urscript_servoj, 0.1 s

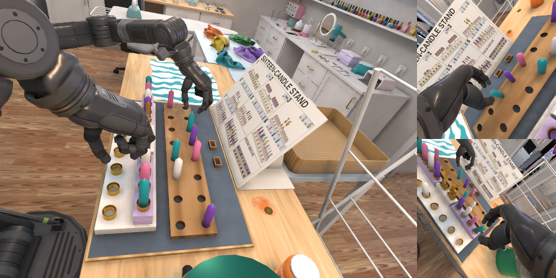R joints 117 58 -71 112 -85 88 -148, 449 -210 216, 0 0 -100, 91 42 0, 29, tips 15 25 124, 24 68 125, 6 69 125, -10 40 66, -22 39 60. L joints 104 30 -78 77 79 -72 23, 633 110 121, 0 -1 -100, -91 42 0, 29, tips 15 -25 125, 23 -69 126, 6 -69 126, -10 -40 66, -21 -39 60. Torso joints 215. Base. Camera 492 -510 508, 26 74 -62, 96 -17 20
servoj([2.0392, 1.0104, -1.2323, 1.9473, -1.4900, 1.5303, -2.5762]) # right
rq_move(178) # right
set_thumb([0.015, 0.025, 0.124]) # right
set_index([0.024, 0.068, 0.125]) # right
set_middle([0.006, 0.069, 0.125]) # right
set_ring([-0.010, 0.040, 0.066]) # right
set_little([-0.022, 0.039, 0.060]) # right
servoj([1.8146, 0.5291, -1.3593, 1.3503, 1.3723, -1.2617, 0.4091]) # left
rq_move(177) # left
set_thumb([0.015, -0.025, 0.125]) # left
set_index([0.023, -0.069, 0.126]) # left
set_middle([0.006, -0.069, 0.126]) # left
set_ring([-0.010, -0.040, 0.066]) # left
set_little([-0.021, -0.039, 0.060]) # left
set_torso([0.215])
set_base([0.000, 0.000, 0.0000])

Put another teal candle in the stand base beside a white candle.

set_middle([0.006, 0.068, 0.125]) # right
set_ring([-0.010, 0.040, 0.065]) # right
set_little([-0.021, 0.039, 0.060]) # right
servoj([1.8063, 0.5341, -1.3612, 1.3595, 1.3637, -1.2531, 0.4150]) # left
rq_move(178) # left
set_middle([0.006, -0.070, 0.126]) # left
set_little([-0.021, -0.040, 0.059]) # left
set_base([0.000, 0.000, 0.0001])
